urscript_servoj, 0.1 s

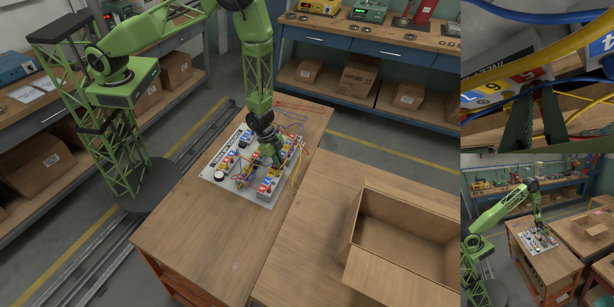R joints 13 59 115 23 -28 -4, 870 -232 64, 48 -30 -83, 53 85 0, 13. Torso joints 816. Base. Camera 768 -945 883, -12 67 -73, 99 17 0
servoj([0.2266, 1.0260, 1.9986, 0.3993, -0.4872, -0.0765])
rq_move(223)
set_torso([0.816])
set_base([0.000, 0.000, 0.0000])

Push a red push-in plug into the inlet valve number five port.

servoj([0.2279, 1.0435, 1.9854, 0.3932, -0.4778, -0.0716])
rq_move(255)
set_torso([0.815])
set_base([0.000, 0.000, 0.0004])
